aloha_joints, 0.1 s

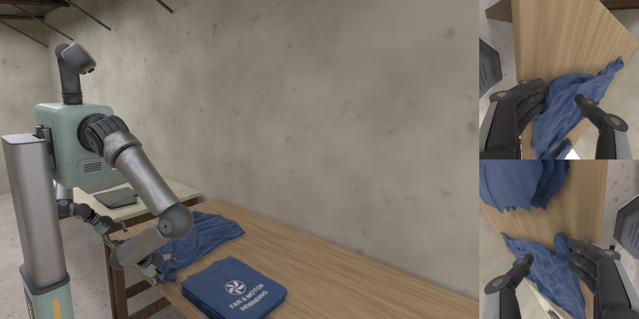R joints 19 53 -120 113 66 -37 -122, 261 -209 50, 65 15 -74, -76 10 -64, 58, tips 0 -52 147, 23 22 146, 0 24 146, -23 22 146. L joints 19 54 -120 113 67 -36 -121, 261 221 51, 66 -14 -73, 75 12 65, 50, tips 0 34 145, 23 -32 147, 0 -33 146, -23 -33 147. Torso joints 926. Base. Camera -305 -1176 804, 69 68 -24, 70 -71 1
[0.329, 0.946, -2.094, 1.974, 1.175, -0.625, -2.116, 0.40, 0.000, 0.034, 0.145, 0.023, -0.032, 0.147, 0.000, -0.033, 0.146, -0.023, -0.033, 0.147, 0.339, 0.930, -2.096, 1.981, 1.158, -0.647, -2.136, 0.46, 0.000, -0.052, 0.147, 0.023, 0.022, 0.146, 0.000, 0.024, 0.146, -0.023, 0.022, 0.146, 0.926, 0.000, 0.000, 0.000]

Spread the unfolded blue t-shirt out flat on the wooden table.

[0.298, 0.959, -2.080, 2.000, 1.200, -0.609, -2.155, 0.40, 0.000, 0.036, 0.145, 0.023, -0.033, 0.147, 0.000, -0.034, 0.146, -0.023, -0.034, 0.146, 0.312, 0.939, -2.090, 2.008, 1.192, -0.635, -2.180, 0.51, 0.000, -0.048, 0.145, 0.023, 0.033, 0.147, 0.000, 0.033, 0.146, -0.023, 0.033, 0.147, 0.926, 0.000, 0.000, 0.000]
